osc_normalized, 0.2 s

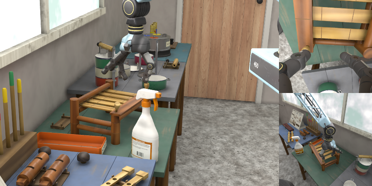R 512 -463 174, -1 0 -100, 86 -51 -1, 66, tips 0 -46 176, 30 124 157, 0 44 178, -30 124 157. Camera 699 1229 654, -12 -94 -31, -99 11 3

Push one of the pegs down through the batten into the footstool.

[0.000, 0.001, -0.050, 0.000, 0.000, 0.000, 0.12, 0.000, 0.000, 0.000, 0.000, 0.000, 0.000, 0.000, 0.000, 0.000, 0.000, 0.000, 0.000]
